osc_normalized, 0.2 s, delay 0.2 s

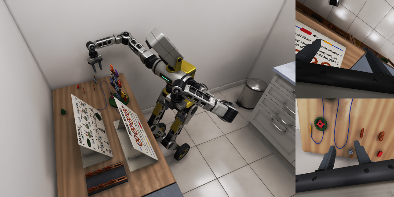R 355 -549 202, 0 14 -99, 100 3 1, 45. L 299 259 314, 0 0 -100, 0 100 0, 110. Base. Camera 863 680 1147, -45 -53 -72, -75 66 -1

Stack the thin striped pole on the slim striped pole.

[0.031, -0.210, -0.208, -0.066, 0.008, 0.038, 0.18, 0.000, 0.000, 0.000, 0.000, 0.000, 0.000, -1.00, 0.000, 0.000, 0.000]
